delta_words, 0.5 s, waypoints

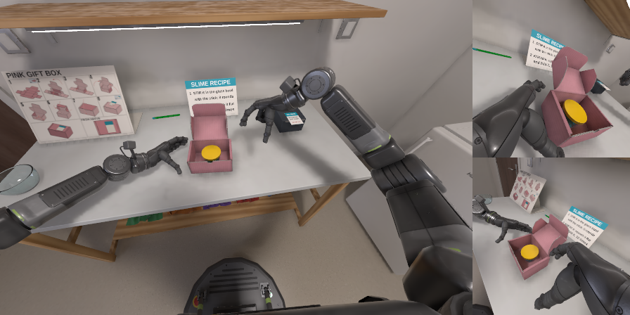R 63 350 412, -33 90 -27, -63 0 77, 92, tips 15 -7 124, 24 100 125, 6 101 125, -10 40 66, -21 39 59. L -194 473 406, 89 45 6, 7 0 -100, 96, tips 15 36 106, 21 -130 107, 4 -131 108, -13 -131 105, -31 -125 83. Base. Head -4 45. Camera 1333, 0 77 64, 100 -1 0

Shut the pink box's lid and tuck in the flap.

R right 0 open 1t500500500i500500500m500500500r500500500l500500499 L right 36 down 18 away 3 tipaway 0t500500500i500500500m500500500r500500500l500500500 B500500500 E500500
